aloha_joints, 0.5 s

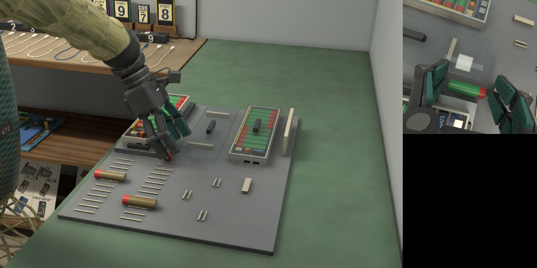R joints 130 22 64 130 -97 -66 -73, 589 45 45, 50 0 -87, 1 -100 0, 76. Torso joints 458. Camera 879 -876 541, -22 87 -44, 97 25 1
[2.271, 0.383, 1.108, 2.265, -1.698, -1.158, -1.276, 0.67, 0.458]

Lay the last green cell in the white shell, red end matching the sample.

[2.268, 0.381, 1.104, 2.268, -1.706, -1.155, -1.270, 0.51, 0.458]
